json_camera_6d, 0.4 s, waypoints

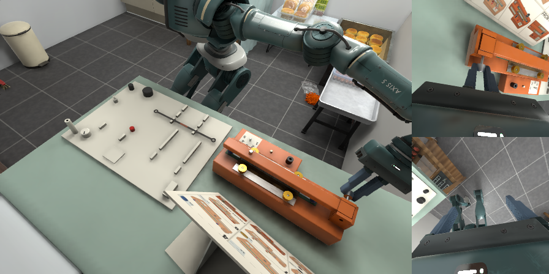R -431 -561 800, -2 62 79, -55 -66 50, 110. L 341 130 506, -48 71 51, -78 -62 13, 16. Base. Camera 561, 2 -62 -79
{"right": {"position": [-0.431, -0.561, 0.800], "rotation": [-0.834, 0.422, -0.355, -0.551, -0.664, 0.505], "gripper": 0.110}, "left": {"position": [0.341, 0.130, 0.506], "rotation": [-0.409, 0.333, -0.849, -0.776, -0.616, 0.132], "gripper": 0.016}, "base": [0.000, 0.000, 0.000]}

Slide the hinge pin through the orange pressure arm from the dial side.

{"right": {"position": [-0.431, -0.561, 0.800], "rotation": [-0.834, 0.422, -0.355, -0.551, -0.664, 0.505], "gripper": 0.110}, "left": {"position": [0.335, 0.136, 0.500], "rotation": [-0.409, 0.332, -0.850, -0.776, -0.617, 0.133], "gripper": 0.001}, "base": [0.000, 0.000, 0.000]}
